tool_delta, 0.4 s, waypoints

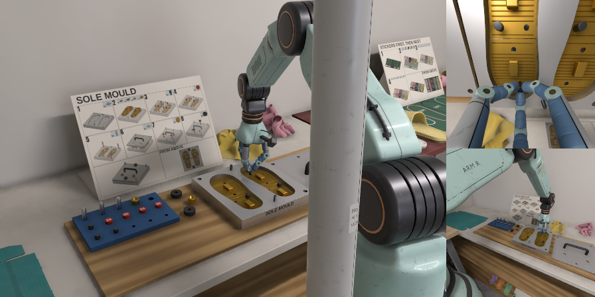R 100 598 1107, 2 100 0, -100 2 -9, 7, tips 0 -12 146, 9 6 146, -10 6 146. Base. Camera 657, 1 44 90, 100 -3 0

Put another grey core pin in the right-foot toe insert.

R500500510500500500493t500507496i491493495m509494495 B500500500
